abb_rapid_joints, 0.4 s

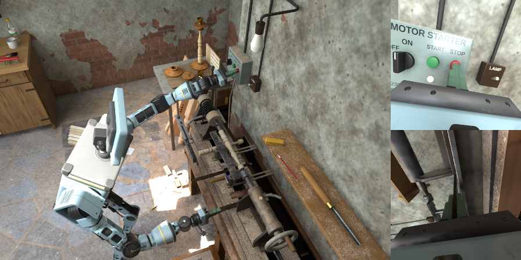R joints 60 10 -44 71 -55 -4 174, 698 -10 867, 85 53 1, 1 0 -100, 7. L joints 110 58 -48 53 17 -20 40, 703 706 1319, 87 45 21, 47 -88 -2, 0. Torso joints 417. Base. Camera 711 -892 2450, -11 68 -72, 99 15 -1
T_ROB_R: MoveAbsJ [59.7,9.9,-44.1,70.5,-54.8,-4.4,174.1], vmax, fine, tool0;
T_ROB_R: g_MoveTo 6.9;
T_ROB_L: MoveAbsJ [109.8,58.2,-48.1,52.8,16.8,-20.0,40.5], vmax, fine, tool0;
T_ROB_L: g_MoveTo 0.0;
Set_torso [416.7];
Set_base [0.0,0.0,0.0];

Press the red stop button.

T_ROB_R: MoveAbsJ [57.8,7.3,-39.6,68.3,-48.7,-0.6,163.3], vmax, fine, tool0;
T_ROB_R: g_MoveTo 34.9;
T_ROB_L: MoveAbsJ [110.4,57.3,-48.4,50.8,17.0,-18.8,39.9], vmax, fine, tool0;
T_ROB_L: g_MoveTo 0.4;
Set_torso [417.7];
Set_base [-0.1,0.0,0.0];
